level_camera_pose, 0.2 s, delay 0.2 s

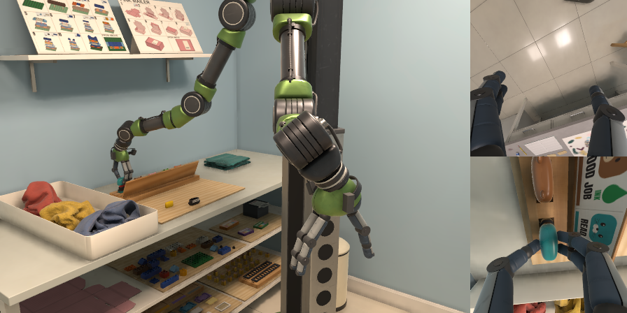R -512 540 1852, 4 100 -3, 81 -6 -59, 21, tips 0 -19 144, 12 19 146, -12 18 147. L 176 361 717, 0 100 0, 94 0 34, 126, tips 0 75 145, 12 -74 147, -12 -74 147. Base. Camera 632, 0 23 97, 100 1 0
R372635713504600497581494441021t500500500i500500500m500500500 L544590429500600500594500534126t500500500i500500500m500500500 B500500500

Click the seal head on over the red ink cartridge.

R372643713505600497581494442006t500527487i500476489m500474488
